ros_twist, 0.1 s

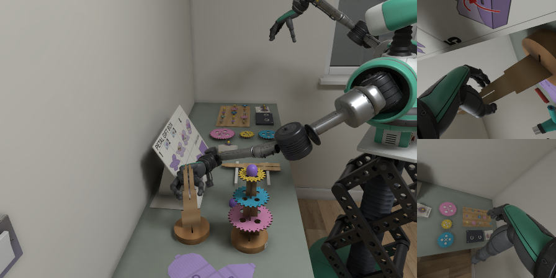R 531 -191 514, 0 0 -100, 100 0 0, 96, tips 15 -12 123, 21 106 124, 4 106 125, -13 107 122, -28 104 102. L 442 640 155, -69 72 -1, -72 -69 -1, 47, tips 15 -14 124, 24 -77 126, 6 -77 126, -10 -43 56, -22 -41 51. Base. Camera -107 1247 751, 55 -71 -44, -80 -60 -3

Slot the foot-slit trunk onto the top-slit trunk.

right_twist: {linear: {x: 0.000, y: 0.000, z: 0.000}, angular: {x: 0.00, y: 0.00, z: 0.00}}
right_gripper: {position: 0.096}
right_thumb: {thumb_x: 0.000, thumb_y: 0.000, thumb_z: 0.000}
right_index: {index_x: 0.000, index_y: 0.000, index_z: 0.000}
right_middle: {middle_x: 0.000, middle_y: 0.000, middle_z: 0.000}
right_ring: {ring_x: 0.000, ring_y: 0.000, ring_z: 0.000}
right_little: {little_x: 0.000, little_y: 0.000, little_z: 0.000}
left_twist: {linear: {x: 0.000, y: 0.000, z: 0.000}, angular: {x: 0.00, y: 0.00, z: 0.00}}
left_gripper: {position: 0.059}
left_thumb: {thumb_x: 0.000, thumb_y: 0.000, thumb_z: 0.000}
left_index: {index_x: 0.000, index_y: 0.000, index_z: 0.000}
left_middle: {middle_x: 0.000, middle_y: 0.000, middle_z: 0.000}
left_ring: {ring_x: 0.000, ring_y: 0.012, ring_z: 0.042}
left_little: {little_x: -0.001, little_y: 0.002, little_z: 0.031}
cmd_vel: {linear: {x: 0.000, y: 0.000}, angular: {z: 0.00}}
